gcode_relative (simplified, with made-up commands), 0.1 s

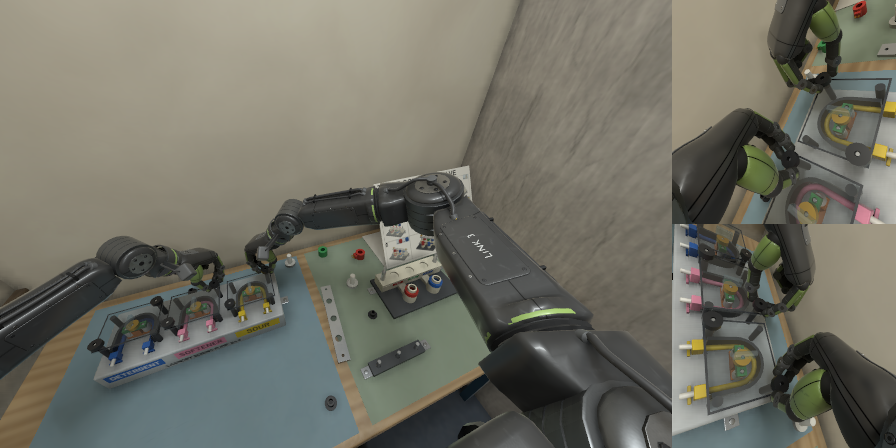R 578 -4 962, 0 0 -100, 64 77 0, 16, tips 14 30 124, 25 61 125, 6 61 125, -10 43 56, -22 41 51. L 581 132 963, 0 0 -100, -77 64 0, 17, tips 16 -29 124, 24 -62 126, 7 -60 125, -10 -43 56, -21 -42 51. Base. Camera 105 -32 1455, 73 -30 -61, -37 -93 0

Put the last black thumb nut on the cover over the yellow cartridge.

T1 G91 G1 X0.1 Y-0.1 Z0.6 A-0.1 B-0.1 C-4.8 S20.1
T1 M100 (thumb) 0.7 -2.5 0.1
T1 M100 (index) -0.2 2.3 0.0
T1 M100 (middle) -0.3 2.6 0.2
T2 G91 G1 X0.0 Y0.0 Z0.0 A0.0 B0.0 C0.0 S21.9
T2 M100 (thumb) 0.5 2.6 0.1
T2 M100 (index) -0.2 -2.3 0.2
T2 M100 (middle) 0.0 -2.4 0.1
